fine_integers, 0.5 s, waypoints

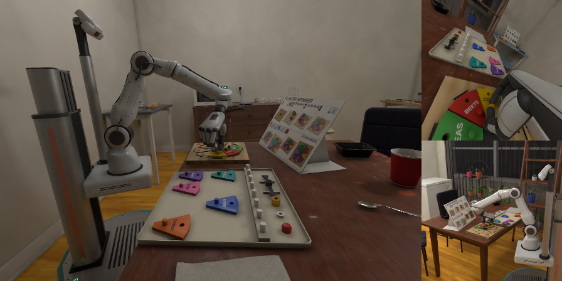R 496 -182 29, -3 -9 -100, -72 -69 8, 1, tips 24 48 155, 26 78 157, 9 63 91, -14 60 81, -31 59 73. Base. Camera 214 -1045 336, 27 93 -26, 96 -29 -4
49627,-18199,2928,28004,-11987,141,75,2442,4833,15487,2619,7759,15725,938,6318,9064,-1398,6033,8087,-3060,5914,7332,0,0,0

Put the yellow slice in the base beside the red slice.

49611,-18233,2885,28335,-12144,92,592,2427,4425,15503,2600,8119,15753,936,6322,9084,-1416,6027,8070,-2996,5921,7351,1,0,0
